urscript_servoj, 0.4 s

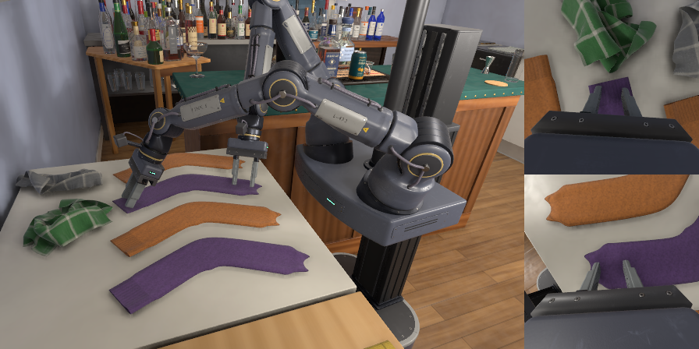R joints 4 29 7 135 -33 1 -24, 372 -104 798, 26 39 -88, 83 -56 0, 41. L joints -37 82 -13 42 -33 46 58, 683 -125 799, 53 6 -85, 10 -99 0, 36. Torso joints 444. Base. Camera 685 681 1301, -37 -79 -49, -91 40 4
servoj([0.0652, 0.5040, 0.1286, 2.3508, -0.5726, 0.0216, -0.4169]) # right
rq_move(160) # right
servoj([-0.6405, 1.4266, -0.2289, 0.7382, -0.5751, 0.8057, 1.0074]) # left
rq_move(171) # left
set_torso([0.444])
set_base([0.000, 0.000, 0.0000])

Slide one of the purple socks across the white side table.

servoj([0.0595, 0.5099, 0.1206, 2.3509, -0.5735, 0.0151, -0.4170]) # right
rq_move(162) # right
servoj([-0.6403, 1.4323, -0.2293, 0.7338, -0.5750, 0.8052, 1.0086]) # left
rq_move(169) # left
